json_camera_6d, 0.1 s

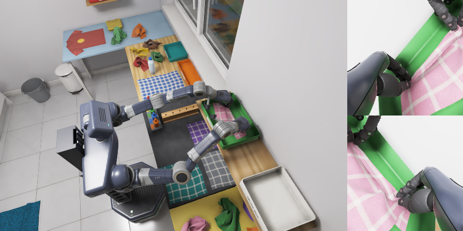R 374 72 1105, 35 45 82, 73 -68 6, 0, tips 15 40 125, 25 50 126, 6 51 126, -10 43 56, -22 42 51. L 318 -58 1199, 35 45 82, -94 17 30, 0, tips 13 -44 124, 20 -57 126, 6 -58 124, -10 -43 56, -22 -42 51. Base. Camera 1338, -6 -56 -82
{"right": {"position": [0.374, 0.072, 1.105], "rotation": [-0.588, -0.581, 0.563, 0.730, -0.681, 0.059], "gripper": 0.000, "thumb": [0.015, 0.040, 0.125], "index": [0.025, 0.050, 0.126], "middle": [0.006, 0.051, 0.126], "ring": [-0.010, 0.043, 0.056], "little": [-0.022, 0.042, 0.051]}, "left": {"position": [0.318, -0.058, 1.199], "rotation": [0.005, 0.877, -0.480, -0.937, 0.171, 0.304], "gripper": 0.000, "thumb": [0.013, -0.044, 0.124], "index": [0.020, -0.057, 0.126], "middle": [0.006, -0.058, 0.124], "ring": [-0.010, -0.043, 0.056], "little": [-0.022, -0.042, 0.051]}, "base": [0.000, 0.000, 0.000]}

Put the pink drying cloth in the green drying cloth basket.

{"right": {"position": [0.374, 0.074, 1.107], "rotation": [-0.587, -0.582, 0.562, 0.732, -0.679, 0.061], "gripper": 0.000, "thumb": [0.020, 0.077, 0.106], "index": [0.018, 0.032, 0.117], "middle": [0.004, 0.034, 0.116], "ring": [-0.010, 0.043, 0.056], "little": [-0.021, 0.042, 0.051]}, "left": {"position": [0.319, -0.059, 1.200], "rotation": [0.005, 0.877, -0.480, -0.938, 0.171, 0.303], "gripper": 0.000, "thumb": [0.020, -0.076, 0.107], "index": [0.020, -0.037, 0.117], "middle": [0.005, -0.047, 0.118], "ring": [-0.010, -0.043, 0.056], "little": [-0.021, -0.042, 0.051]}, "base": [0.000, 0.000, 0.000]}
